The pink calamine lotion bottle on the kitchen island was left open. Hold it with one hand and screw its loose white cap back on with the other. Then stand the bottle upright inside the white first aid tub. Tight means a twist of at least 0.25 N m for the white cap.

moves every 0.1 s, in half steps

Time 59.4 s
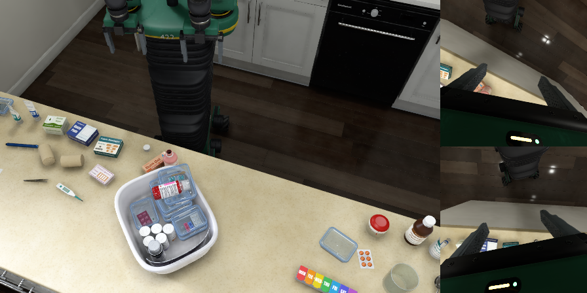C554 R415738538500600500600500493110e402635607 L486726512500600500600500493110e496637587

R499498502 L499498502
B502501502
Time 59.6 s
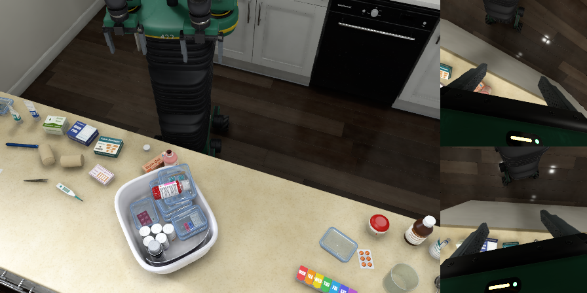C554 R415738538500600500600500493110e402635607 L486727512500600500600500493110e496637587

B508505508
B516510515
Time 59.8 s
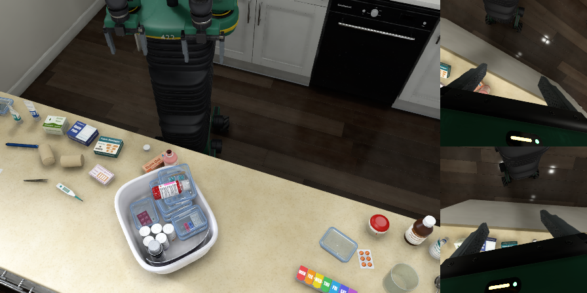C554 R417738536500600500600500494110e403635605 L488726511500600500600500494110e497637586

R506498496 L506500496 B524515523
B531520530
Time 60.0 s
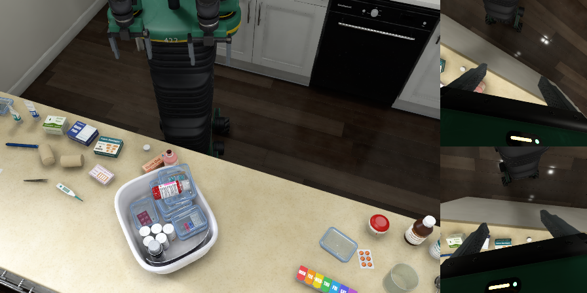C554 R423738528501600500600499498110e406635598 L495726507501600500600499498110e501637582

B537524536
B543528542
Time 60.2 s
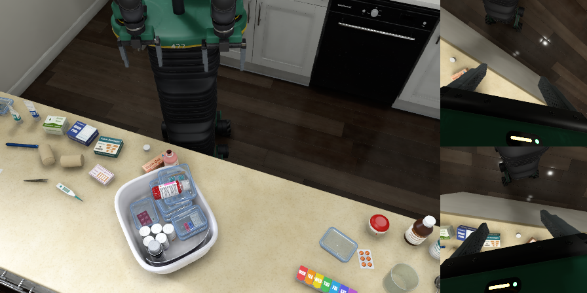C554 R434738517500600500600500504110e412635587 L508726500500600500600500504110e508637577

B548531547
B552534551
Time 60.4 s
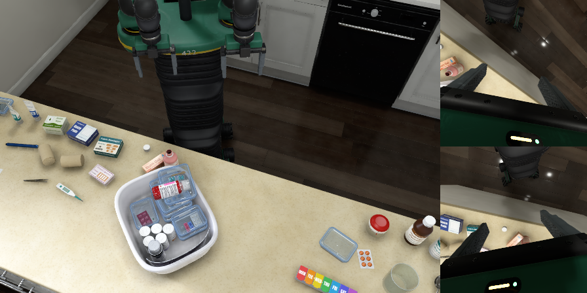C554 R449738505500600500599500512110e421635573 L524726493500600500599500512110e517637570

B554535554
B556537556
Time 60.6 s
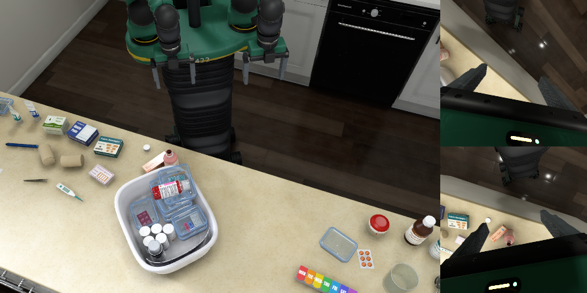C554 R466738492500600500598500520110e433635559 L542727486500600500598500520110e529637563

B557538557
B557538556
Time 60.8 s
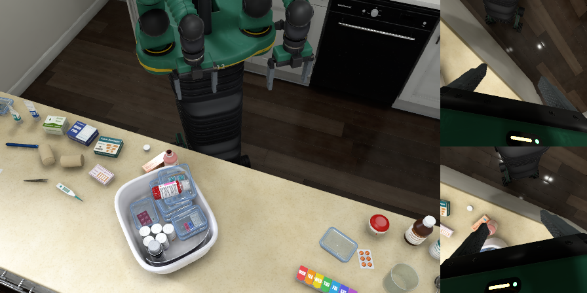C554 R486738480500600500596500528110e446635544 L561727481500600500596500528110e541637557

B555536554
B552534552
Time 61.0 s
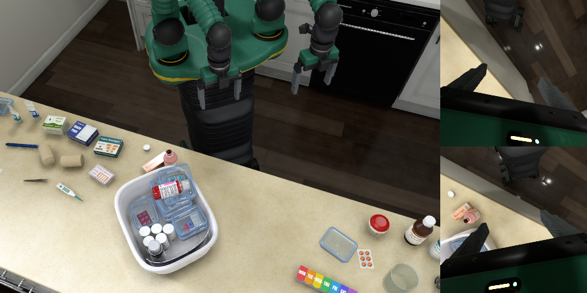C554 R505738471500600500593500536110e460635531 L580727478500600500593500536110e554637552

B549532549
B545529544
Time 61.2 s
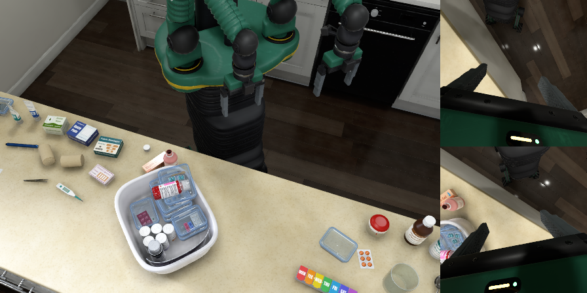C554 R522738464500600500590500543110e473635521 L597727477500600500590500543110e565637549

B539525539
B533521533
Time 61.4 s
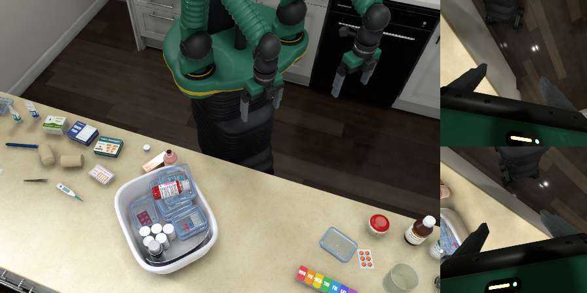C554 R537738460499600500588500548110e485635513 L610727477499600500588500548110e575637546

B527517526
B519512518
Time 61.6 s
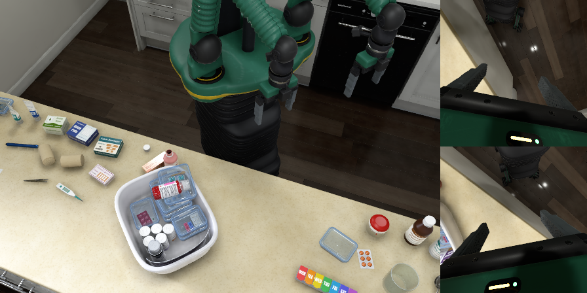C554 R546738458499600500586501551110e493635508 L619727478499600500586501551110e581637545

B511507511
hold
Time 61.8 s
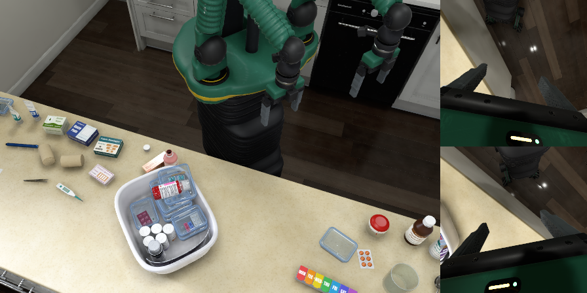C554 R549738457499600500585501552110e496635506 L621727478499600500585501552110e584637545

hold
hold
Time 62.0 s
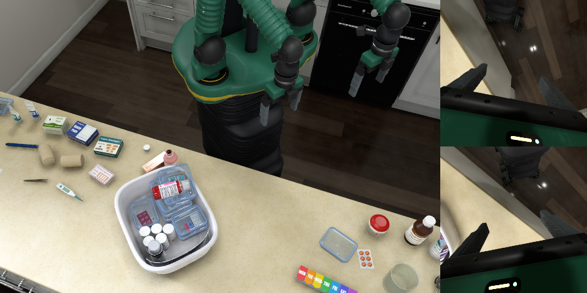C554 R548738457500600500585500552110e496635506 L621727478500600500585500552110e584637545

hold
hold
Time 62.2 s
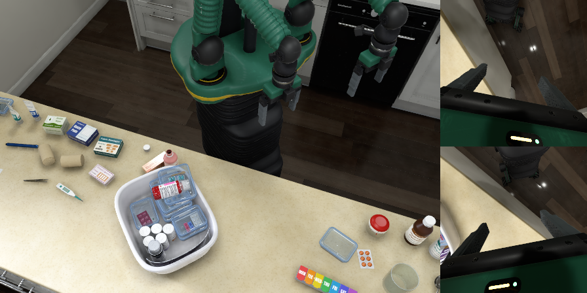C554 R547738457500600500585500552110e496635506 L619726478500600500585500552110e584637545

hold
hold
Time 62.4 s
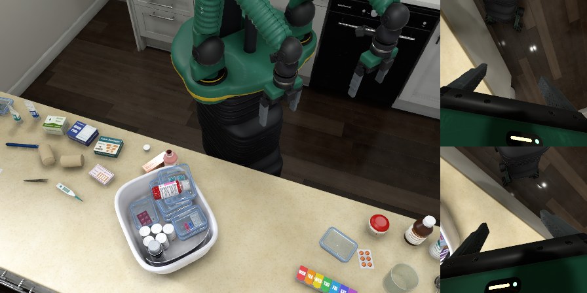C554 R548738457500600500585500552110e497635506 L620727478500600500585500552110e585637545

hold
hold
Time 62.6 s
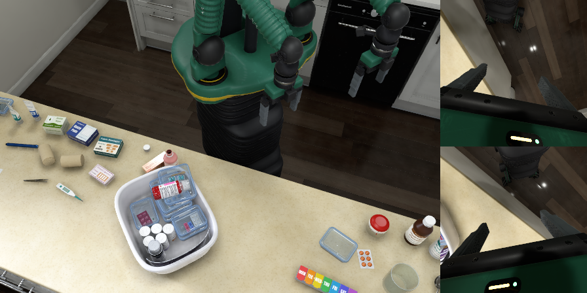C554 R548738457500600500585500552110e497635506 L620727478500600500585500552110e585637545

hold
hold
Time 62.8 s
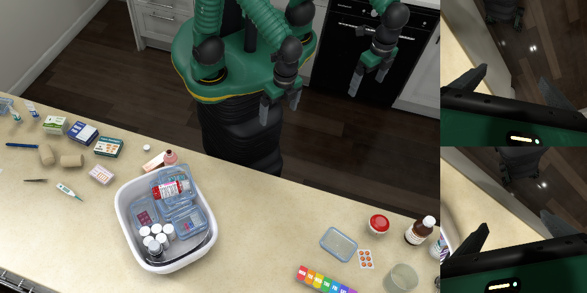C554 R548738457500600500585500552110e497635506 L620726478500600500585500552110e585637545

hold
hold
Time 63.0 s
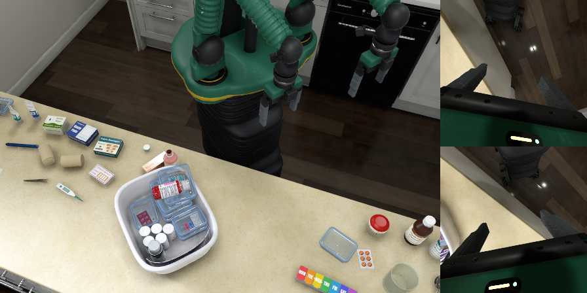C554 R548738457500600500585500552110e497635506 L620727478500600500585500552110e585637545

Le508500502
R493498500500500500460 L491500501501498502470
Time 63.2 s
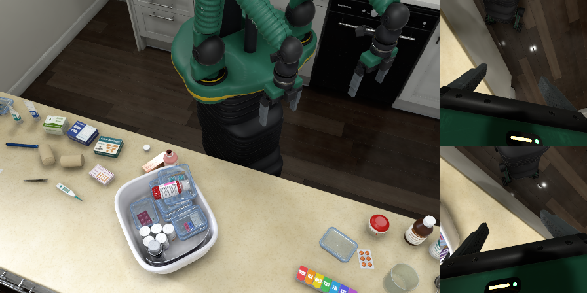C554 R548738457500600500585500552110e497635506 L620727478500600500585500553110e585637545

R481502496500498500460 L477506500501494506500
R462508488500496500460 L450514496504490510500
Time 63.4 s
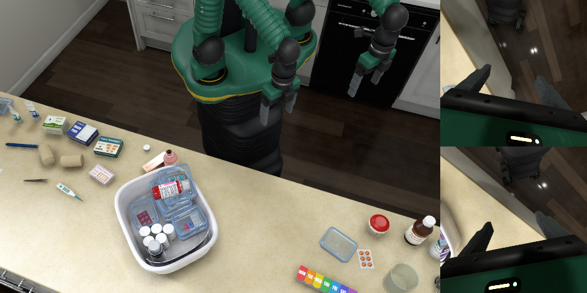C554 R545738456500600500585500553083e496635506 L617728478497600501584502555088e586637544

R438512480500492500462 L420522493506484517500
R416518472500490500500 L393530491509480522500
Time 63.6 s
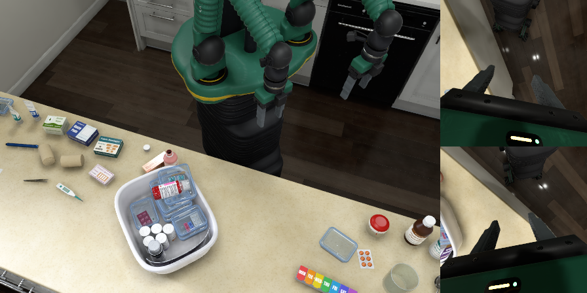C554 R538740454500600500583500556054e495635507 L608731477490599503580506560080e585638543

R401522466500488500500 L378536489510476527500
R391526465500488500500 L369538487511472529500
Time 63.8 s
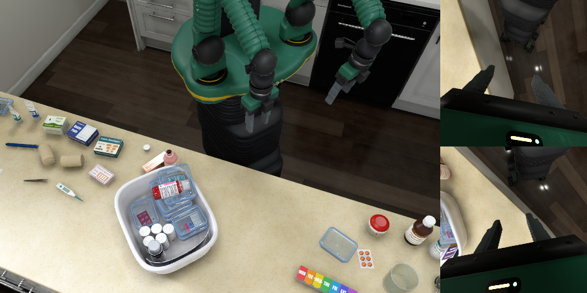C554 R528743450500600501580499560052e493635507 L595735475480598506573511568080e585638541

R387526467498486501500 L367540487510472531500
R386526472498486501500 L367540487510472531500
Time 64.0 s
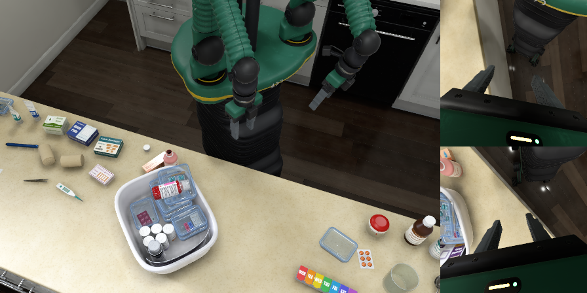C554 R516746446501600500577499564052e492635507 L581740473469595507564515575080e585639538

R385526478498486501500 L368538486510472531500
R383528486498488501500 L368538486510472531500
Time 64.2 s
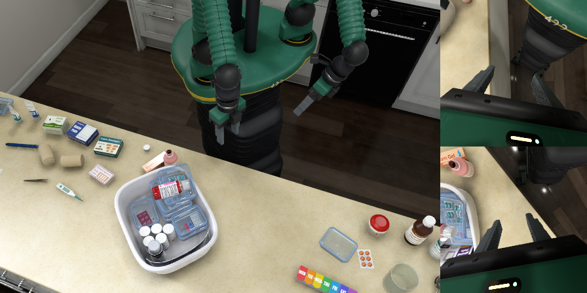C554 R504749444501600500574499567052e491635506 L567744472458590507554518582080e586641534

R383528493499488503500 L368538486510472531500
R383528502499486503500 L370536485510470531500
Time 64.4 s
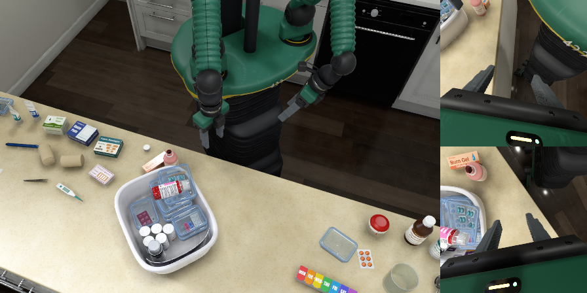C554 R491753443501600500571499571052e491635504 L553748470448585507544520588080e586643529

R384528511499486503500 L370536485510470531500
R386528522499486503500 L369536483510472531500
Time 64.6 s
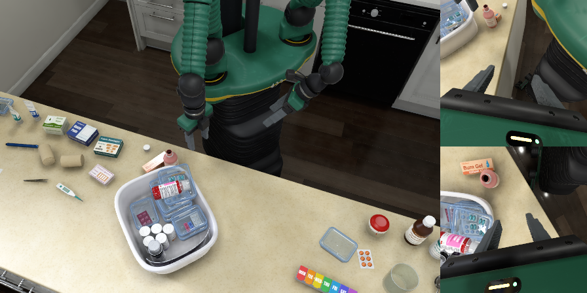C554 R479756444501600500567499574052e490635502 L539753468438578504532520593080e586646524

R388528532499486503500 L372536484509472530500
R390526543498488501500 L373536483509470530500
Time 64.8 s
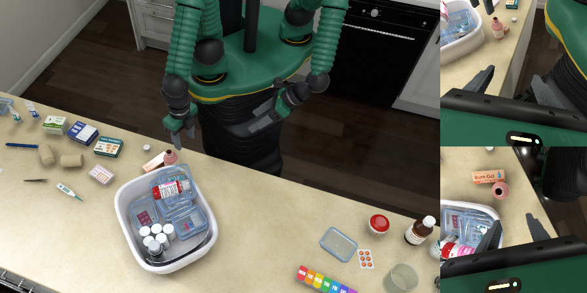C554 R467759447501600500563499578052e488635500 L525757466430571501520519596080e586649518

R395526554499488503500 L373536483507470531500
R398524564499486503500 L373536483509470532500e526572429
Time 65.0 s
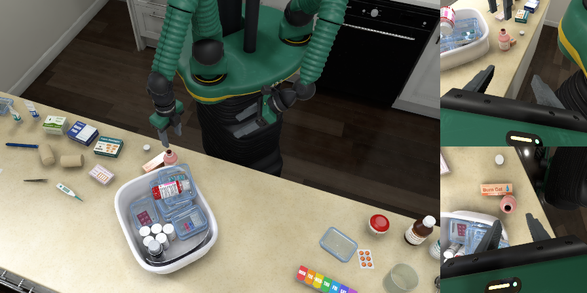C554 R456762453501600500560499580052e486636498 L511761464423563496508517598080e587655512

R402524566499486503500 L375536481510470531500e530590424
R405528567501486502500 L379534479509470530500e529608423
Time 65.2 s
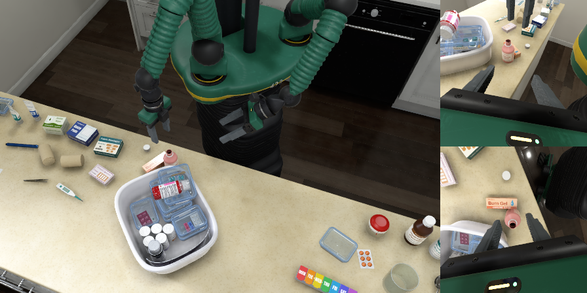C554 R446765460501600500555500583052e484637495 L498765461417554490496513599080e590664504

R407536566501486502500 L379536479509470530500e516624424
R414552559501488502500 L384544481510470531500e485626431
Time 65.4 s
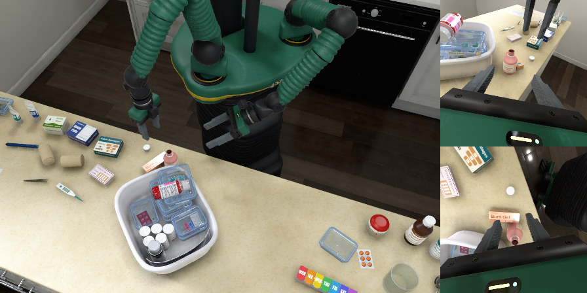C554 R436769466501600500551499586052e479638490 L485769459413546483485507599080e592676496

R433572547499488503500 L394560481509470530500
R455582533499488503500 L415572480507474522500
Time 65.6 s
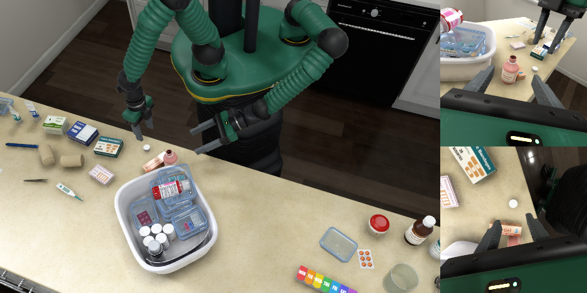C554 R430778471501600500547500588052e471642484 L474776457410537476475501597080e587689489

R477578519501490502500 L440576483503484512500
R492562510501492502500 L463566490
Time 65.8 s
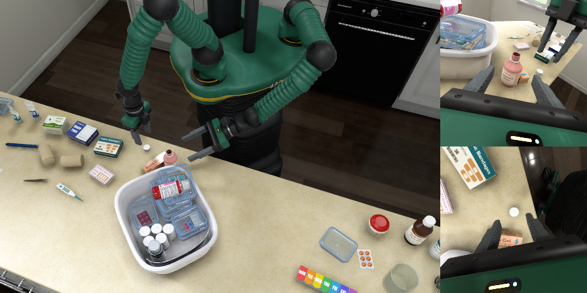C554 R428786472501600501544499590052e463647480 L468784455410535473471499596080e580699486

R500542504 L482550495
R504522502498498501500 L493528497
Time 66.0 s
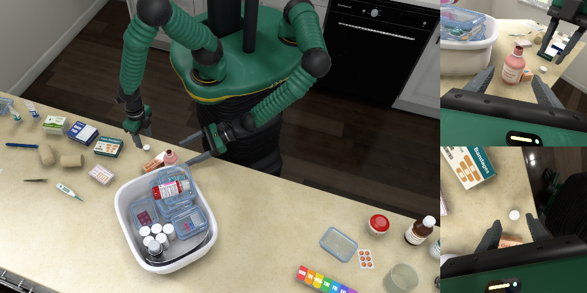C554 R428791472501600501543499590052e459650478 L466789455410534473471499596080e577705485

R504508502498498501500
L502500503
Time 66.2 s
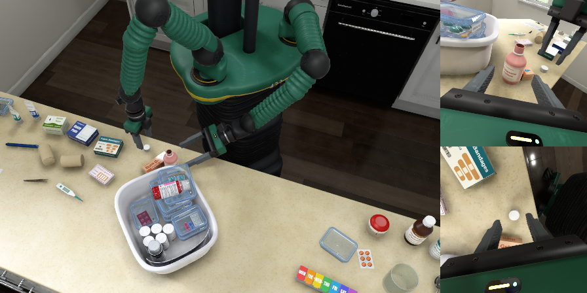C554 R428791472501600500542499591052e457650478 L466790454410534472470500596080e577706485

hold
hold
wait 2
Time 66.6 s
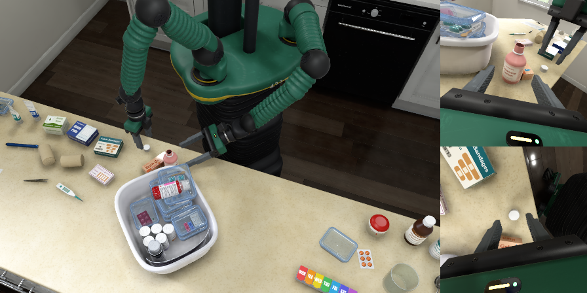C554 R428791472500600500542499591052e457650478 L466790454410534472470500595080e577706485

R500494504 L502496503
L502494503
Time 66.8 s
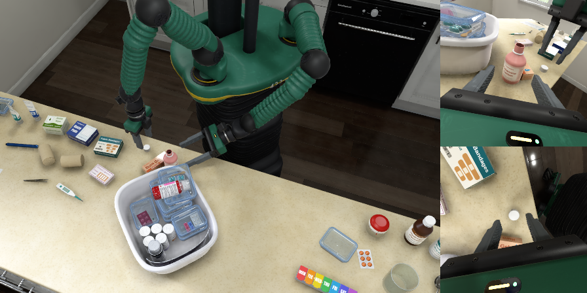C554 R428791472500600500542500591052e457650478 L466790455410534472470500595080e577706485

hold
R499496503
hold
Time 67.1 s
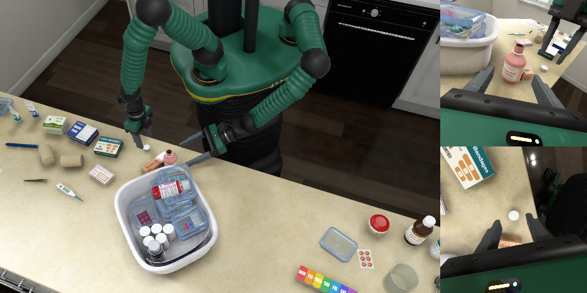C554 R428791472500600500542499591052e457650479 L466790455410534472470500595080e577706485

hold
L500498504e521524499
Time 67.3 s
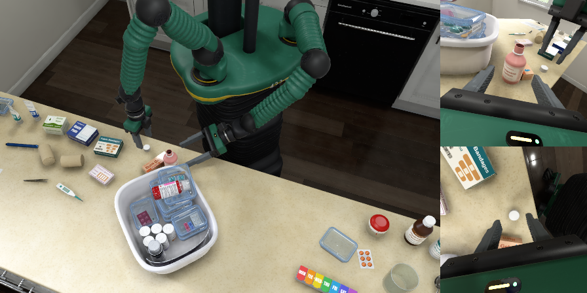C554 R428791472500600500542499591052e457650479 L466790455410534472470500596080e577706485

Le547548499
Le552558503
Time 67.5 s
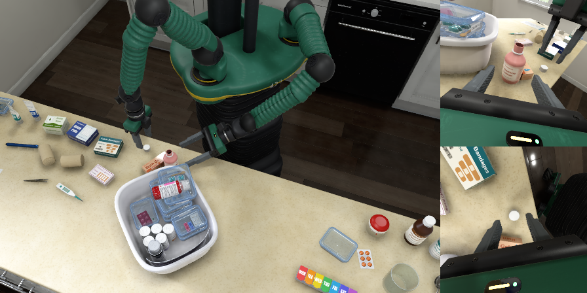C554 R428791472501600500542499591052e457650478 L466790455410535472470500595080e581711485

Le549558507
R502500503 L498496501e536552508
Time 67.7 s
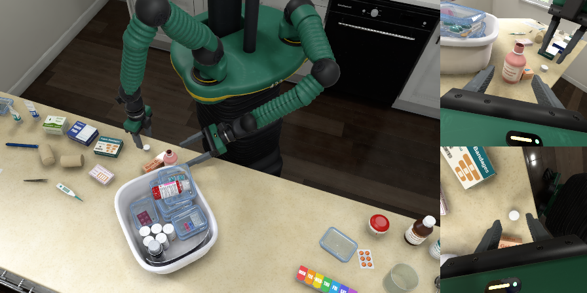C554 R428791472500600500542499591052e457650478 L466790455410535472470500595080e587716486

R502510503 L490498499
R499522503e470516505 L479502497
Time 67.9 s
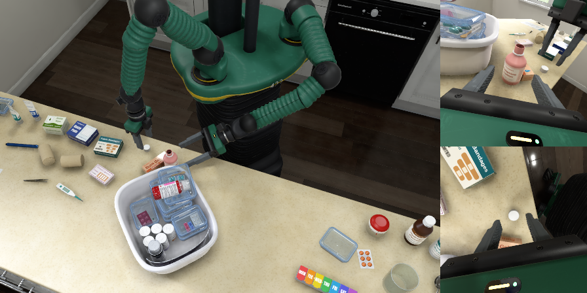C554 R428792472500600500542499591052e456650478 L465790454410534472470500595080e588720486

R499536503 L462508493
R499542503498500501500 L453508489
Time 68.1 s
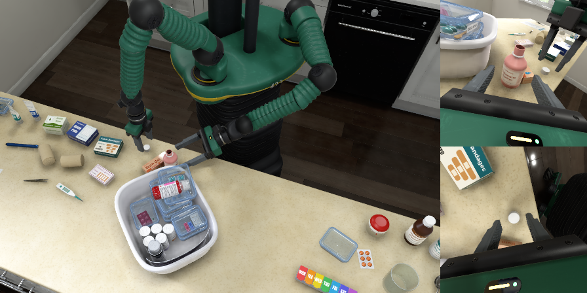C554 R428796472500600500542499591052e452653479 L462791453410534472470500596080e585722486

R499538503 L453508489
R502528503 L459508491
